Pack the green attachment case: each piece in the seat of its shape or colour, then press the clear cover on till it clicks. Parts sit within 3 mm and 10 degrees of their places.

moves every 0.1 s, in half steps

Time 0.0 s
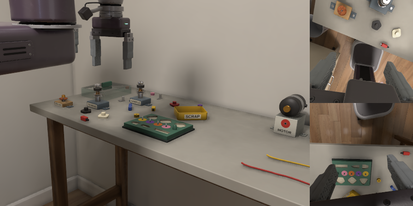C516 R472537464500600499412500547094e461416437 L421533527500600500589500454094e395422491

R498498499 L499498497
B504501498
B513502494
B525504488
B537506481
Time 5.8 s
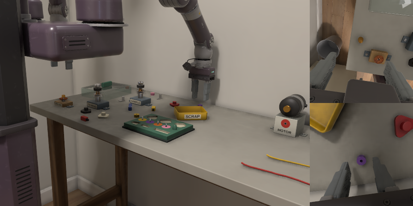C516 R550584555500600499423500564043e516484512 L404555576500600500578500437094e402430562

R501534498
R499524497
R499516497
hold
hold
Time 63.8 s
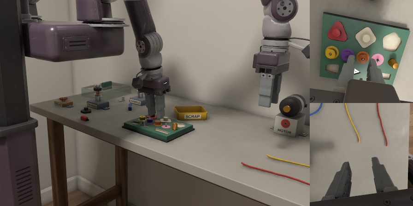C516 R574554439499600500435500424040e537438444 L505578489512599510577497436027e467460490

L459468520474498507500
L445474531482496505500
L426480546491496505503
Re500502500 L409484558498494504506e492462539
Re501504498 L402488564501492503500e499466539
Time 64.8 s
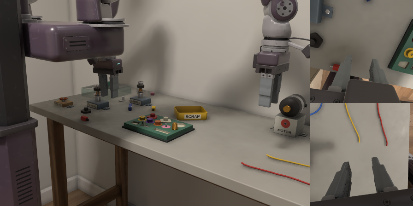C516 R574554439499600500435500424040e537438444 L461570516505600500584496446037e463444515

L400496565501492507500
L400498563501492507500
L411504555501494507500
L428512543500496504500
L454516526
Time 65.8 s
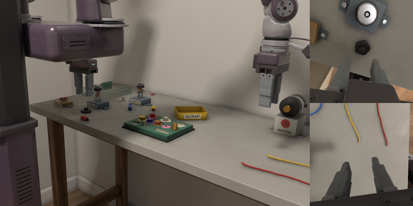C516 R574555439499600500435500424040e537438444 L438573531500600500587500450039e456450542

L499514502
L503528504
L503542504
L501550503
L499544502
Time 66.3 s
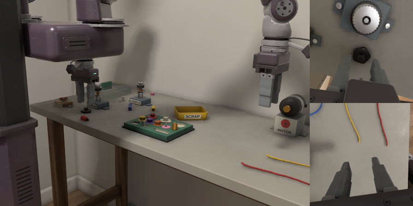C516 R574555439499600500435500424040e537438444 L439583532500600500587500450039e459459543

L500534500
L498522499
L496514498
L497506501
hold
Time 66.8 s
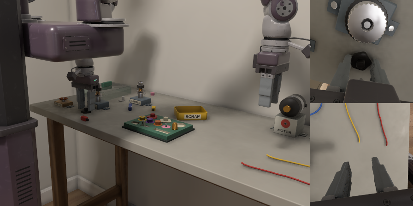C516 R574554439499600500435500424040e537438444 L439588532500600500587500450039e460466544

hold
L496500498500500500461
hold
hold
hold
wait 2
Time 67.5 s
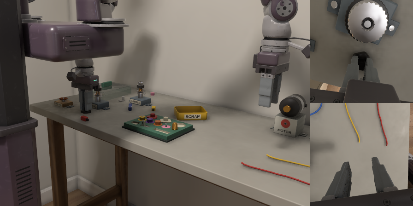C516 R574554439499600500435500424040e537438444 L439588532500600500587500450014e460466544

L500480500
L504462497
L525452485
L549454473
L570464461
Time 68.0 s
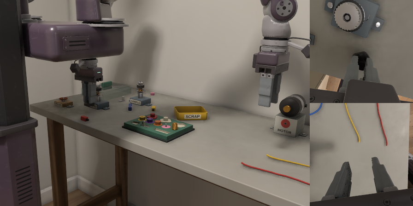C516 R574554440499600500435500424040e537438444 L444579529500600500587500450014e461455536

L585474454500498500500
L592484453
L593490452
L591492451
L591492451
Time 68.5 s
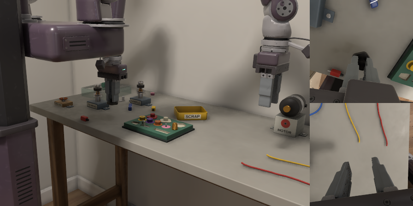C516 R574554439499600500435500424040e537438444 L468575517500600501587501451014e465448516

L593494452
L594494453
L595492451501498498500
L592492449
L591492451
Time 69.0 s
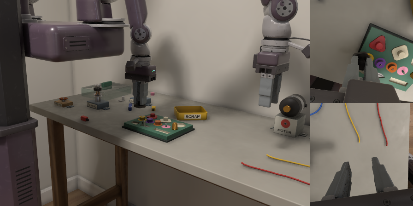C516 R574555439499600500435500424040e537438444 L494573504500600501588501452014e468451505

L591492451
L592494449
L591498451
L579502456499498497500
L564508464
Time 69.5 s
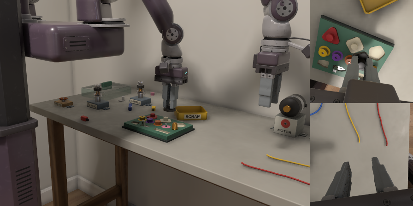C516 R574555439500600500435500424040e537438444 L518572491500600501588501452014e472462498

L543514476
L523518489
L508516497
L500512500
L498506499
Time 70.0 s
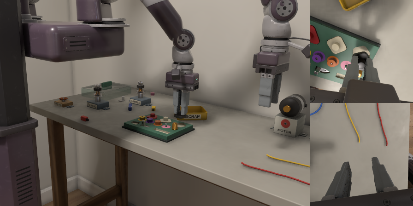C516 R574554439499600500435500424040e537438444 L524576488500600500588500453014e474471496

hold
hold
hold
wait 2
L495498502
hold
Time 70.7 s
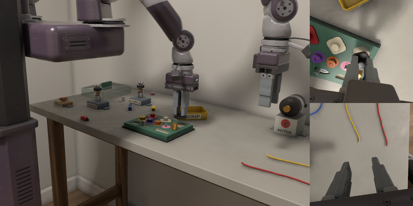C516 R574555439499600500435500424040e537438444 L524577488501600500588500453014e474471496

hold
hold
L498510499
L498522499
L496528500
L496526500
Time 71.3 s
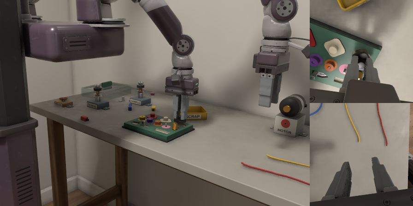C516 R574554439499600500435500424040e537438444 L524581488500600500588500453014e474475496

L496520500
L498512499
hold
hold
hold
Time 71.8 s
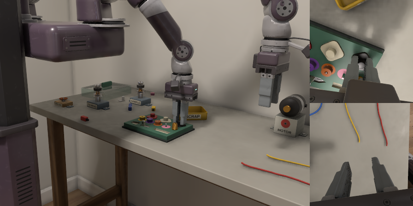C516 R574554439499600500435500424040e537438444 L524584488501600500588500453014e474478496

hold
L497500501
L497502501500500500510
L497502501500500500508
hold
hold
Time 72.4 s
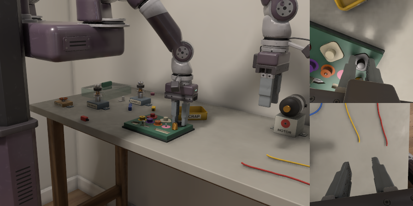C516 R574555439499600500435500424040e537438444 L524585488500600500588500453022e474479496

L498494499
L496478498
L496460503
L493452523
L488454548500502500505
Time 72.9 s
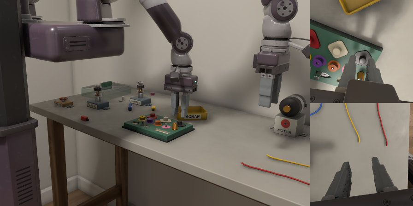C516 R574555439499600500435500424040e537438444 L524577491501600500588499453022e474472498

L484462574
L479474594501504498509
L476484604504506497500
L477492607504506500512
L477494607504506500500
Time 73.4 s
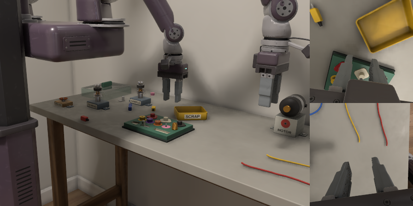C516 R574554439499600500435500424040e537438444 L518572517502600502586499449034e473462512

L477496607504506497504
L477496607504506497500
L477496607504506497504
L476498608504506500500
L477496607505506498500
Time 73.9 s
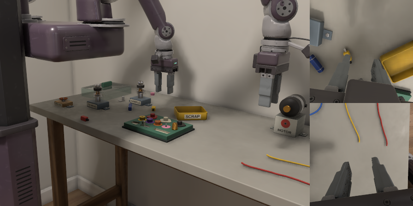C516 R574554439499600500435500424040e537438444 L512572545504600504583499444042e469459529

L477496607505506498500
L478496605504506497500
L479496608504506497500
L479496608505506498500
L477498607505506498500
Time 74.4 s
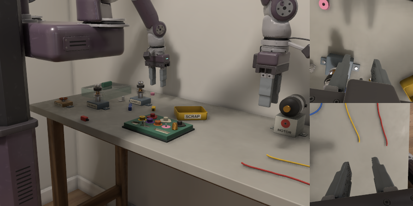C516 R574554439499600500435500424040e537438444 L507571571506600506580499440042e463461546

L480496606
L480498606503504499500
L479502603505506498500
L480508591
L483514572
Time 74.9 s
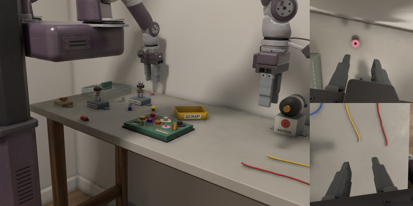C516 R574554440499600500435500424040e537438444 L501572600508599509577500436042e457469560

L490516544
L495516520
hold
hold
hold
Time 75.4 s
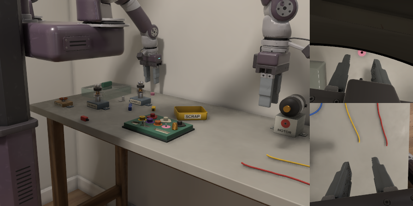C516 R574555439499600500435500424040e537438444 L500575604507599509577500436042e455474563

hold
L499512502
L503526504
L503542504
L503550504
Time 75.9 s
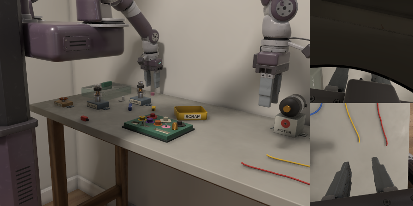C516 R574554439499600500435500424040e537438444 L501582605507599509577500436042e455481563

L499546502
L498532499
L498522499
L498514499
L497506501
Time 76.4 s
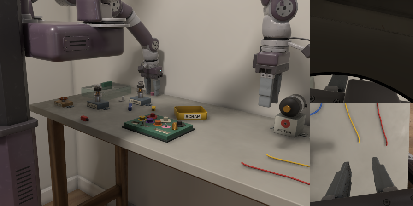C516 R574554439499600500435500424040e537438444 L502589605507599509577500436042e455491562

hold
hold
L496498498500500500460
L496498498500500500460
L498498499500500500477
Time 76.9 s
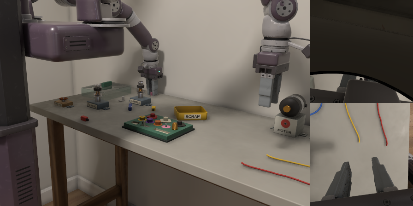C516 R574554439499600500435500424040e537438444 L501589605507599509577500436019e455491562

L498498499
hold
hold
L496480498
L497460492
L501450467500504500500
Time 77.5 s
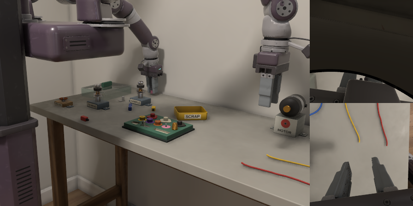C516 R574554440499600500435500424040e537438444 L502586604508599510577500436019e455486562

L501452438500508500500
L503462412497518501500
L505474398496526503500
L506486392498532504500
L506490392499534502500
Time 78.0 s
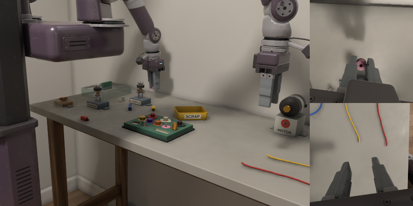C516 R574555439499600500435500424040e537438444 L504578582508599508564501424019e461468553

L504492391497536501500
L505494389497538501500
L505494389497538501500
L505494389497536501500
L507494390497536501500
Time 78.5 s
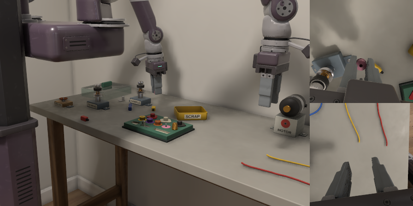C516 R574554439499600500435500424040e537438444 L506576553509599505536501407019e466460537

L507494390497536501500
L507494390498536499500
L506494392498536499500
L507492390498538499500
Re502502501 L507492390498538499500e514492431
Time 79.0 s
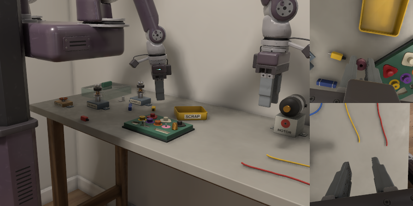C516 R574554439499600500435500424040e537438444 L509574524510599501504500400019e469456520

L505494389498536499500
L507496390498536499500
L509496391499536497500
L506498392499532497500
L505502402498522499500
